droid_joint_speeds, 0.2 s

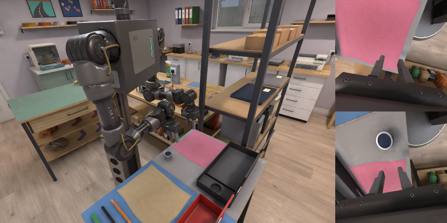R joints 7 8 -70 110 0 -99 4, 263 15 94, 18 3 -98, -91 39 -15, 35. L joints -13 3 -17 118 -4 -99 88, 328 169 94, 10 -4 -99, -92 38 -10, 35. Torso joints 941. Base. Camera 513 -700 706, -32 81 -49, 94 35 -4

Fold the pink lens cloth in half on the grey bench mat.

[0.01, 0.00, -0.03, 0.01, 0.00, -0.01, 0.03, 0.68, -0.02, 0.01, 0.00, 0.03, 0.00, 0.00, 0.00, 0.68, 0.000, 0.205, -0.002, -0.08]
